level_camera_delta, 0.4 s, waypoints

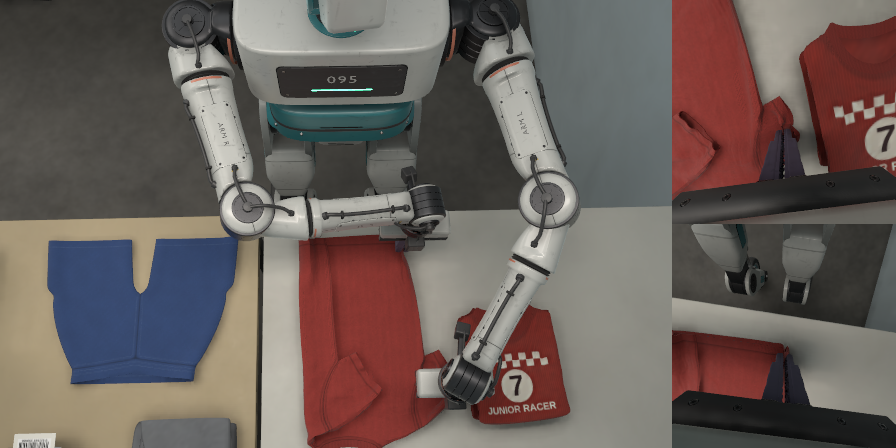R 131 1232 332, -5 100 0, 100 5 3, 5. L 198 1232 45, 0 100 0, 100 0 3, 3. Base. Camera 1246, -1 96 29, 100 1 0

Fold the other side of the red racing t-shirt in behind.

R496502500499500499502 L497502501501500500504 B500500500
